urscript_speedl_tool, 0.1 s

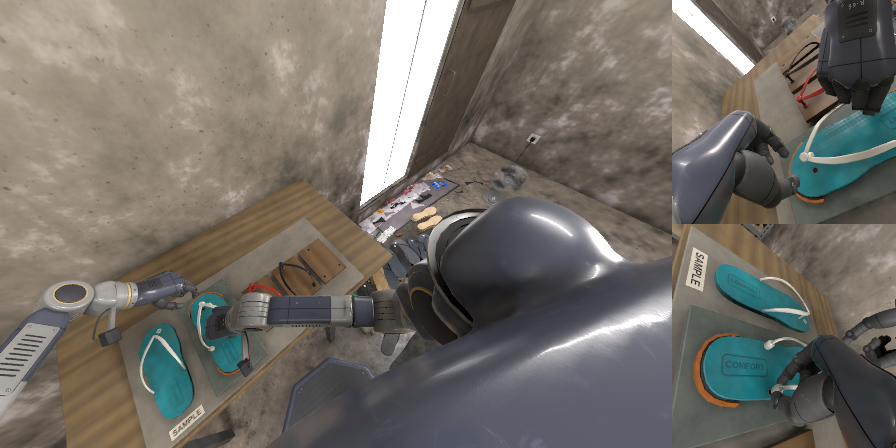R -294 690 148, -7 98 19, -99 -4 -16, 0, tips 15 36 123, 16 58 124, 7 45 63, -10 42 56, -22 41 51. L -421 636 216, 4 100 3, -73 5 -69, 12, tips 15 -27 124, 15 -66 125, 6 -43 74, -10 -40 66, -21 -39 60. Base. Camera 1576, 0 79 61, 100 0 0

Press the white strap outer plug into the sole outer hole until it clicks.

speedl(in_tool([-0.019, 0.003, -0.001, -0.02, 0.59, 0.01]), a=5) # right
rq_move(255) # right
set_thumb([0.000, 0.000, 0.000]) # right
set_index([0.000, 0.000, 0.000]) # right
set_middle([0.000, 0.000, 0.000]) # right
set_ring([0.000, 0.000, 0.000]) # right
set_little([0.000, 0.000, 0.000]) # right
speedl(in_tool([0.000, 0.000, 0.000, 0.00, 0.00, 0.00]), a=5) # left
rq_move(222) # left
set_thumb([0.000, 0.000, 0.000]) # left
set_index([0.000, 0.000, 0.000]) # left
set_middle([0.000, 0.000, 0.000]) # left
set_ring([0.000, 0.000, 0.000]) # left
set_little([0.000, 0.000, 0.000]) # left
set_base([0.000, 0.000, 0.00])
